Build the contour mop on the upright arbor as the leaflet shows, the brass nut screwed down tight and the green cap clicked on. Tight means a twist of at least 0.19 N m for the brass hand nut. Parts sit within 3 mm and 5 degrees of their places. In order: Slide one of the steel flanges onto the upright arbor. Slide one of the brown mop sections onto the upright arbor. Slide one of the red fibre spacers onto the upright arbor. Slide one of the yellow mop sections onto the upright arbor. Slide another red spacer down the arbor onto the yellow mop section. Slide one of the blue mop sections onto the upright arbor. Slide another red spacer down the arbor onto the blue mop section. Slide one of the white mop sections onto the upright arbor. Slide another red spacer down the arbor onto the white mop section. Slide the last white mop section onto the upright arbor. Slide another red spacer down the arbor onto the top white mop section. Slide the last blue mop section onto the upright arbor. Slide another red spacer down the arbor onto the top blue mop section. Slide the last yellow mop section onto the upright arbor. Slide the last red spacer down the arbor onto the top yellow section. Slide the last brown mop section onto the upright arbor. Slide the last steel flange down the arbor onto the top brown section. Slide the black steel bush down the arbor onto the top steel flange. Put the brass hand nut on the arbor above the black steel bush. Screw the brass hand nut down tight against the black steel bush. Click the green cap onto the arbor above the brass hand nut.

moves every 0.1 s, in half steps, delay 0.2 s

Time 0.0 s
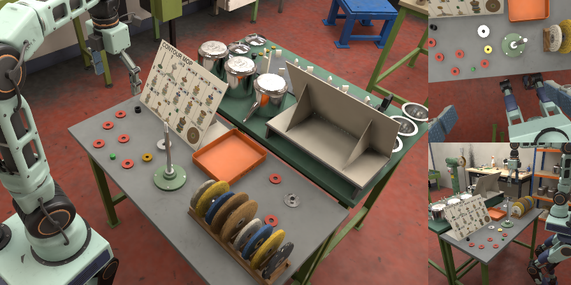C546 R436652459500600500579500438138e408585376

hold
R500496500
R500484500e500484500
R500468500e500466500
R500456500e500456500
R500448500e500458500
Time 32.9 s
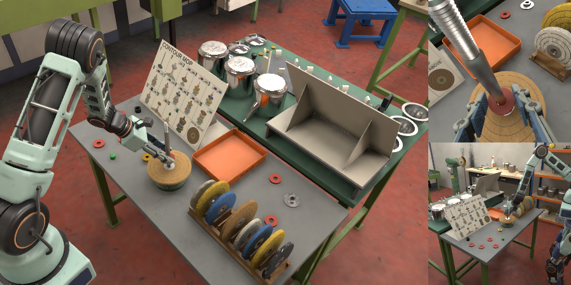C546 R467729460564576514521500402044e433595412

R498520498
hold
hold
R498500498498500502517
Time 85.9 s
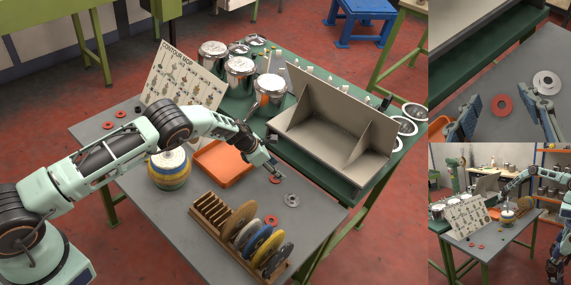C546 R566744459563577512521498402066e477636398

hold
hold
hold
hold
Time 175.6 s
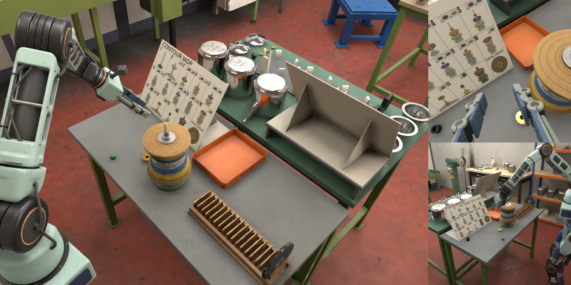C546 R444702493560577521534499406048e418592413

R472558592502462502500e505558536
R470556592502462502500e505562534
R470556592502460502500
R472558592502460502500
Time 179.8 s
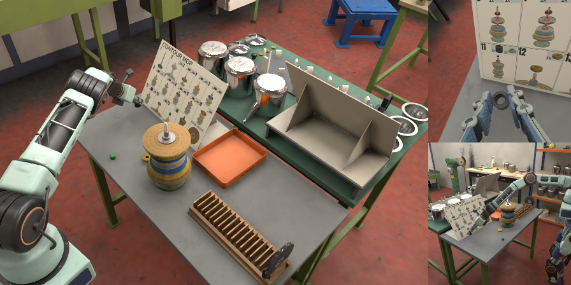C546 R428738547524576560593500462027e422641433

R536438419498518500500e515404466
R535440421496518501500
R535440421498518500500
R537440421498518498500
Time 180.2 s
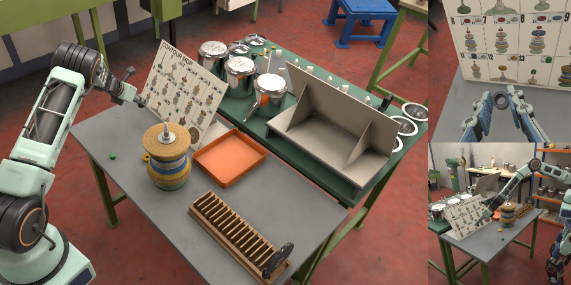C546 R435725530531576556587500451027e425616426

R537442421498516498500
R537440421498516500500
R537440421498518500500
R537440421498518500500
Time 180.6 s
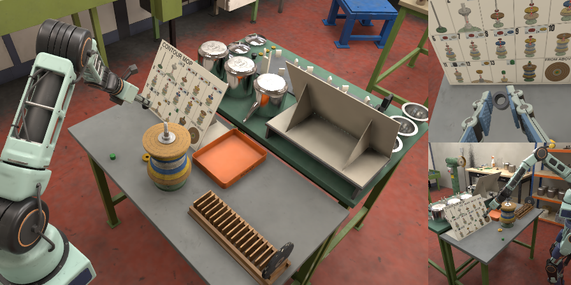C546 R442713515538576553582499442027e426598416

R535442421500516500500
R535442421500518500500
R537440421498518500500
R537442421498518500500
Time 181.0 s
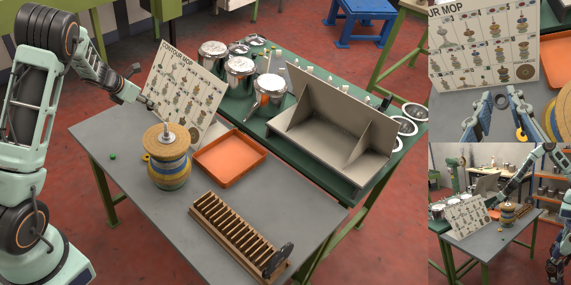C546 R451699495544576548573500432027e426584403

R536444419498516500500
R537444421498516498500
R537448421500518498500
R537456421500518500500
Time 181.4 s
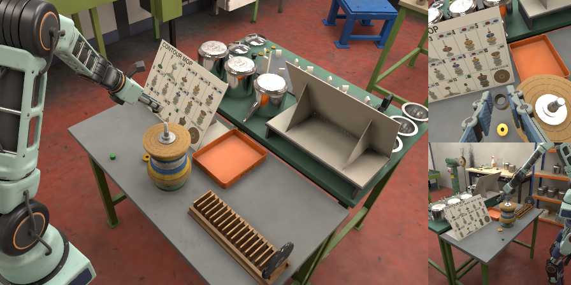C546 R459686478549577542565500424027e423572388

R532470430498514500500
R522490448498510500500
R514502470498508500500
R506502489
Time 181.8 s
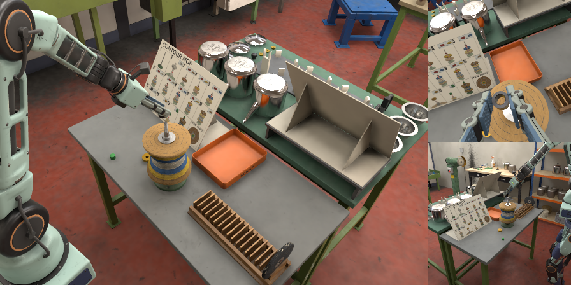C546 R466678462553577536556500417027e420565374

hold
hold
hold
R500514502
R502526502
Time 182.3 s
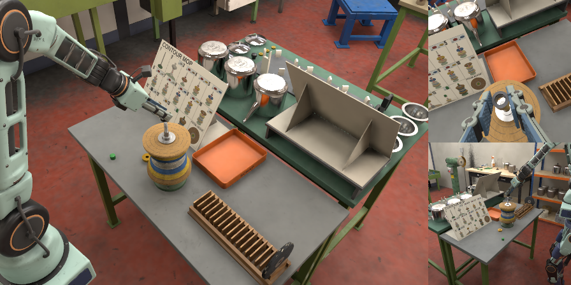C546 R467678459554577534553500415027e419564372

R500536502
R498538500
R500546500
R500552500e522520536
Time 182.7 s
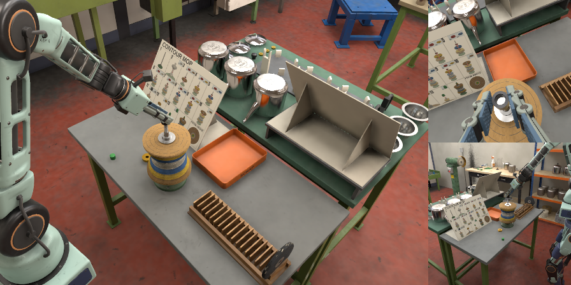C546 R467683460554577534554500416027e421566376

R500546500
R500534498
R498518498
hold
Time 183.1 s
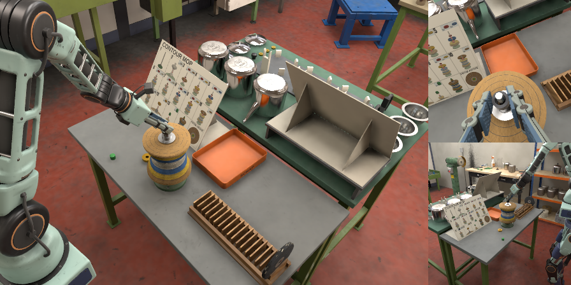C546 R467694460554577534553500415027e424570383

hold
hold
R500500500500500500517
hold
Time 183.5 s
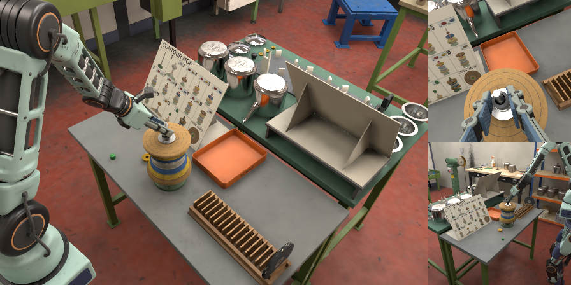C546 R467696460554577534554500416027e425571385

hold
hold
hold
hold
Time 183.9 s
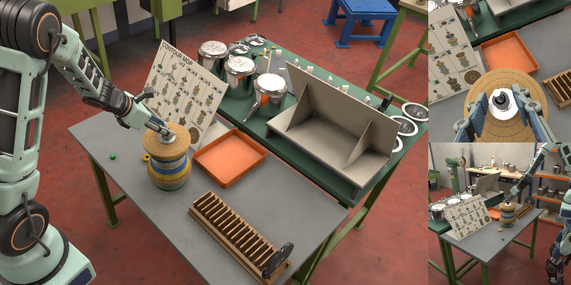C546 R467696460554577534554500416044e425571385

R493492495
R479478488
R464470483500502500500
R454474487500504500500
R439490502500506500516
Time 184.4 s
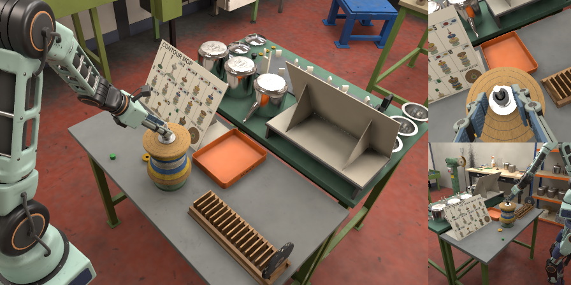C546 R464693458554577534553500415044e423569383

R422514520498508500500
R411530535498508498500
R411542545498508498500
R425552550500508500500
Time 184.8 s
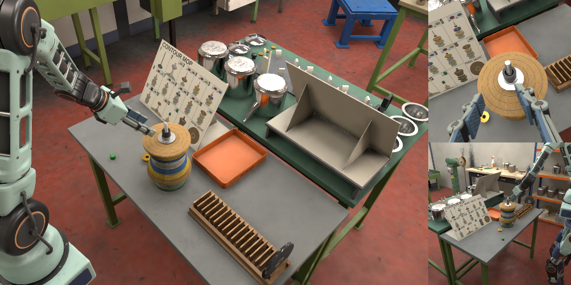C546 R452692459555577532550500413056e419569383

R442568553500508502500
R468582552500506502500
R497592546502506500500
R519596541502504500500
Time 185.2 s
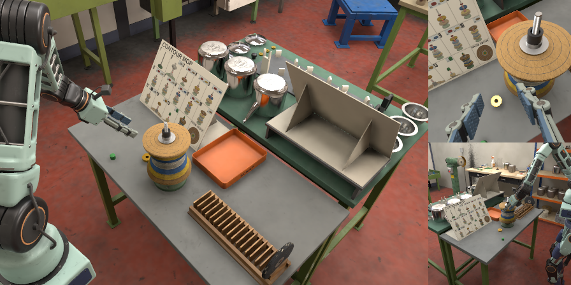C546 R434706471558577527544499410060e415580401

R530596537502504502500e517578560
R535596532
R536596525502502502500
R528582519
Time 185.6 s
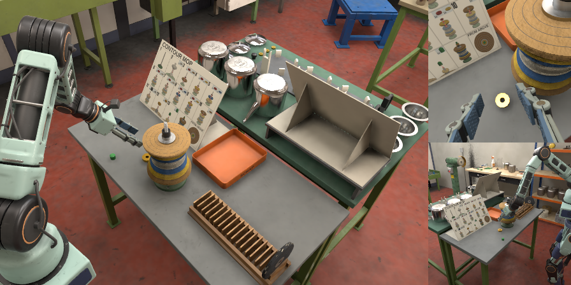C546 R438727479559577524539499408060e416597417

R517560511502500500500
R507534505
hold
R502502500
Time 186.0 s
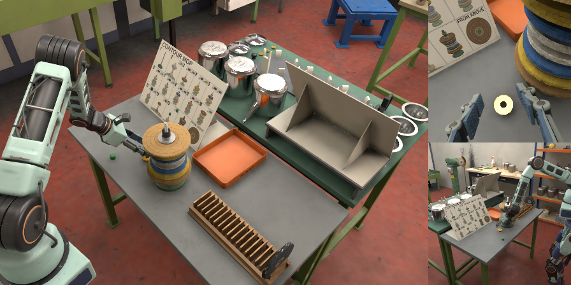C546 R443743483560576524538499407060e417612426

hold
hold
hold
hold
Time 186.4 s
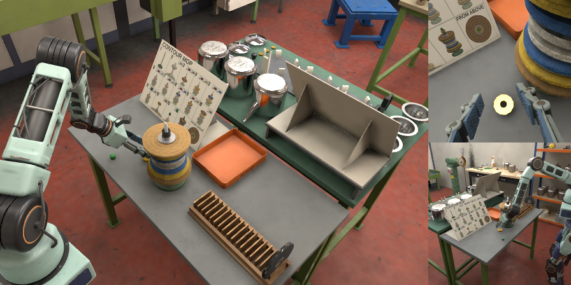C546 R443744483560576525538500408060e417613426

R500498500
hold
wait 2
R502512500
R504526501
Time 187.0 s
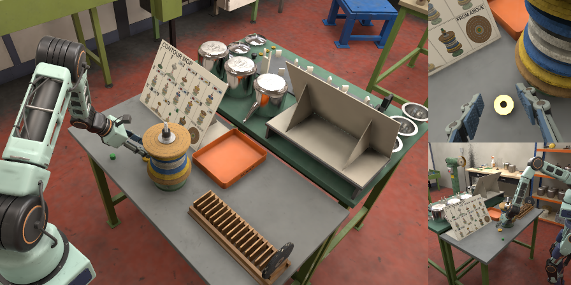C546 R443743483560576525538500408060e417613426

R502536502
R500538500
R500532500
R500524500
